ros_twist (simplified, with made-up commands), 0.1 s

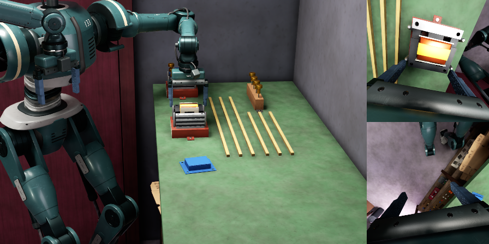R 291 -198 1051, 0 0 -100, 0 100 0, 110. L 333 316 886, 1 0 -100, -72 -70 0, 107. Base. Camera 1562 -1133 1623, -60 70 -39, 76 65 0

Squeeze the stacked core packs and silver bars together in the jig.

right_twist: {linear: {x: 0.000, y: 0.000, z: 0.000}, angular: {x: 0.00, y: 0.00, z: 0.00}}
right_gripper: {position: 0.110}
left_twist: {linear: {x: -0.007, y: 0.008, z: 0.050}, angular: {x: 0.00, y: 0.00, z: 0.00}}
left_gripper: {position: 0.107}
cmd_vel: {linear: {x: 0.000, y: 0.000}, angular: {z: 0.00}}
